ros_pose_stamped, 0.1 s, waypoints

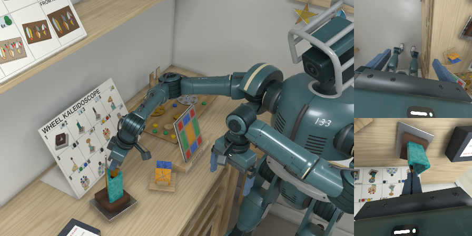R 538 -419 184, 19 -29 -94, 84 54 0, 1. L 415 -31 341, 0 0 -100, 0 -100 0, 110. Base. Camera 1119 415 1145, -58 -55 -60, -72 69 6
right_pose: {position: {x: 0.5380, y: -0.4190, z: 0.1843}, orientation: {x: 0.473, y: 0.863, z: -0.084, w: 0.156}}
right_gripper: {position: 0.0015}
left_pose: {position: {x: 0.4152, y: -0.0310, z: 0.3409}, orientation: {x: 1.000, y: 0.000, z: 0.000, w: 0.000}}
left_gripper: {position: 0.1100}
base: {forward: 0.0000, left: 0.0000, turn_left: 0.000}

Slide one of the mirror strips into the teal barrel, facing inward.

right_pose: {position: {x: 0.5380, y: -0.4190, z: 0.1774}, orientation: {x: 0.476, y: 0.862, z: -0.085, w: 0.151}}
right_gripper: {position: 0.0115}
left_pose: {position: {x: 0.4151, y: -0.0315, z: 0.3407}, orientation: {x: 1.000, y: 0.000, z: 0.000, w: 0.000}}
base: {forward: 0.0000, left: 0.0003, turn_left: 0.000}
